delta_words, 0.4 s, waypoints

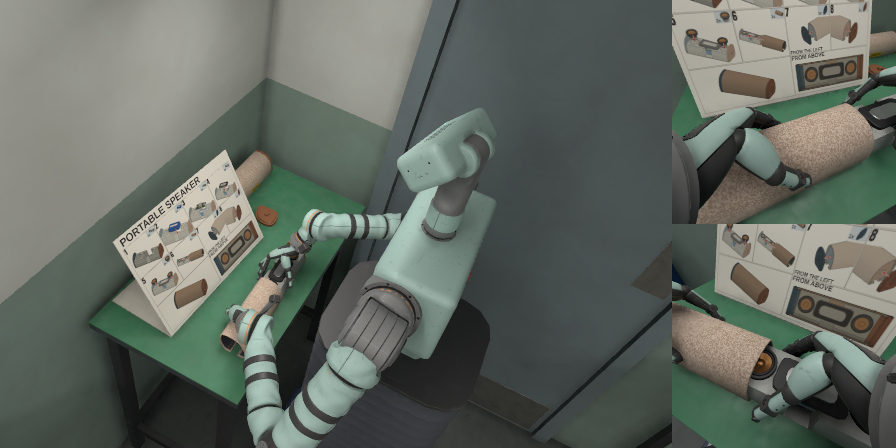R 48 1224 929, -2 79 -61, -89 26 37, 80, tips 13 -7 104, 18 86 105, 3 85 106. L -5 1222 810, 39 77 51, 90 -20 -39, 62, tips 13 -2 105, 18 -76 106, 4 -77 105. Base. Camera 1263, 13 72 69, 98 -18 0

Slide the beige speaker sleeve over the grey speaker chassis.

R right 9 up 53 away 37 tipaway 0 close 23t500513500i500489500m500488500 L right 0 tipaway 0 close 15t503472497i499518499m500510499 B500500500
